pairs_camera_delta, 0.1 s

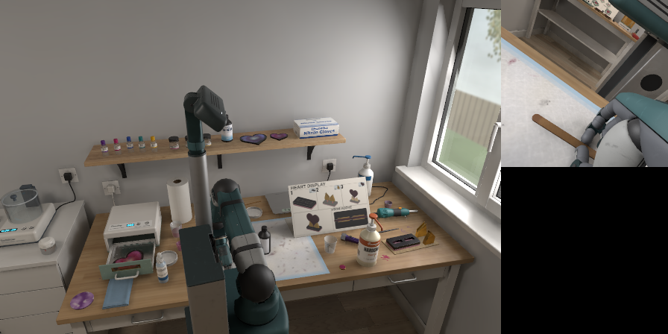R -88 471 1579, 17 87 46, 13 44 -89, 0, tips 18 36 106, 19 57 107, 6 45 64. Base. Camera 1121, -2 -89 -45

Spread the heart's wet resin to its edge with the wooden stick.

position x=+0 y=-2 z=-1 rotation rx=+0.0 ry=+0.0 rz=-0.1 grip=+1 thumb thumb_x=+0 thumb_y=+3 thumb_z=-1 index index_x=+0 index_y=-2 index_z=+0 middle middle_x=+0 middle_y=+0 middle_z=+0 | base forward=+0 left=+0 turn_left=+0.0
